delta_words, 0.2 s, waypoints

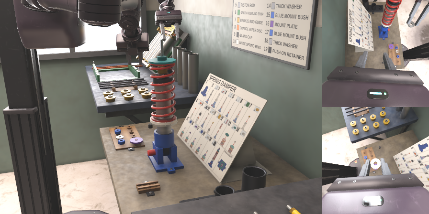R -102 224 1238, 0 79 61, 100 0 0, 30. L 38 164 1439, 8 81 -58, -99 0 -14, 47. Base. Camera 575, -1 31 95, 100 3 0

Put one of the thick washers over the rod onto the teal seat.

R right 18 up 41 near 23 tipaway 0 close 11 L right 0 tipaway 0 B500500500
